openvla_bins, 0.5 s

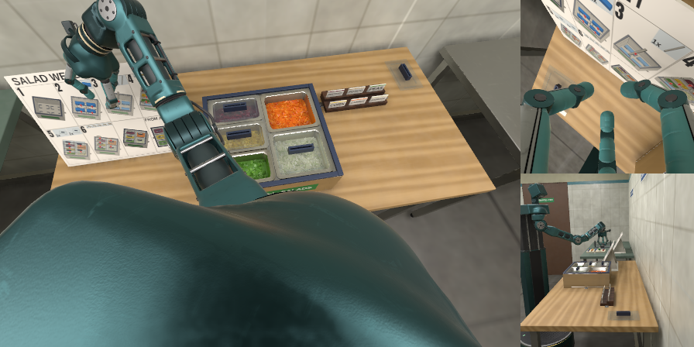R -412 -205 587, -38 41 83, 91 -3 42, 38, tips 0 -27 152, 23 14 152, -24 14 152. Base. Camera 716, 0 -41 -91

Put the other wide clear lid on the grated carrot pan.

66 195 106 130 155 114 65 128 128 128 128 128 128 128 128 128 128 128 128
